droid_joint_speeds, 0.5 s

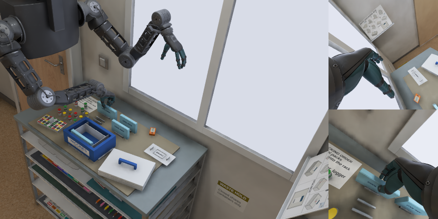R joints 35 -3 -102 81 33 -42 4, 175 243 96, -1 0 -100, -6 100 0, 22, tips 15 28 124, 24 64 126, 7 65 125, -10 41 66. L joints 37 18 7 114 19 -115 1, 546 342 525, 0 0 -100, -100 0 0, 96, tips 15 12 123, 21 -106 124, 4 -106 125, -13 -107 122. Torso joints 680. Base. Camera 1332 -798 1270, -45 66 -60, 77 63 11

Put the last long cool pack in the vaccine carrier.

[-0.15, 0.02, 0.13, -0.04, -0.06, -0.04, -0.14, 0.99, 0.000, 0.001, -0.001, 0.000, -0.005, -0.001, 0.000, -0.017, 0.000, 0.000, 0.000, 0.000, 0.00, 0.00, 0.00, 0.00, 0.00, 0.00, 0.00, 0.00, 0.000, 0.000, 0.000, 0.000, 0.000, 0.000, 0.000, 0.000, 0.000, 0.000, 0.000, 0.000, -0.001, 0.000, 0.000, 0.000]
